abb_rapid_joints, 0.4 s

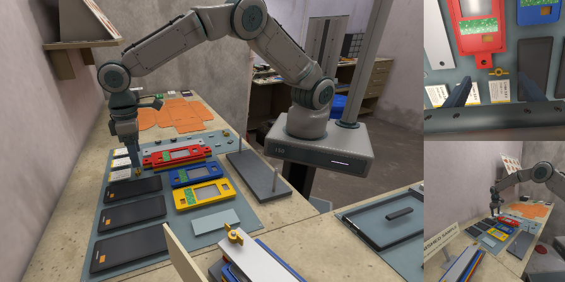R joints 36 47 -8 69 6 65 0, 543 -409 63, 0 0 -100, 69 72 0, 78. Torso joints 419. Base. Camera 879 37 371, -77 -43 -47, -47 88 -4
MoveAbsJ [35.9,46.6,-7.9,68.8,6.4,65.3,-0.2], vmax, fine, tool0;
g_MoveTo 77.7;
Set_torso [419.0];
Set_base [0.0,0.0,0.0];

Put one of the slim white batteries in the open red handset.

MoveAbsJ [36.8,57.7,-7.6,50.5,6.8,72.2,0.9], vmax, fine, tool0;
